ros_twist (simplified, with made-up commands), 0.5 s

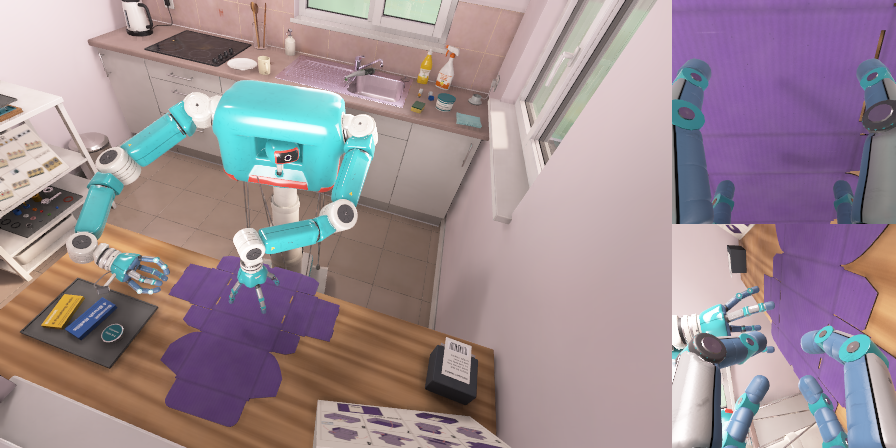R 556 -242 1005, 7 92 -40, -70 -24 -67, 39, tips 0 -27 123, 26 0 123, 0 26 123, -26 0 123. L 515 16 948, 4 0 -100, -58 81 -2, 126, tips 0 73 123, 73 0 123, 0 -73 123, -73 0 123. Base. Camera 1042 236 1840, -69 0 -72, -10 99 10

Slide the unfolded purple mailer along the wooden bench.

right_twist: {linear: {x: 0.000, y: 0.000, z: 0.000}, angular: {x: 0.00, y: 0.00, z: 0.00}}
right_gripper: {position: 0.040}
right_thumb: {thumb_x: 0.000, thumb_y: 0.000, thumb_z: 0.000}
right_index: {index_x: 0.000, index_y: 0.000, index_z: 0.000}
right_middle: {middle_x: 0.000, middle_y: 0.000, middle_z: 0.000}
right_ring: {ring_x: 0.000, ring_y: 0.000, ring_z: 0.000}
left_twist: {linear: {x: -0.009, y: 0.004, z: 0.001}, angular: {x: 0.00, y: 0.07, z: 0.01}}
left_gripper: {position: 0.126}
left_thumb: {thumb_x: 0.000, thumb_y: 0.000, thumb_z: 0.000}
left_index: {index_x: 0.000, index_y: 0.000, index_z: 0.000}
left_middle: {middle_x: 0.000, middle_y: 0.000, middle_z: 0.000}
left_ring: {ring_x: 0.000, ring_y: 0.000, ring_z: 0.000}
cmd_vel: {linear: {x: 0.000, y: 0.000}, angular: {z: 0.000}}
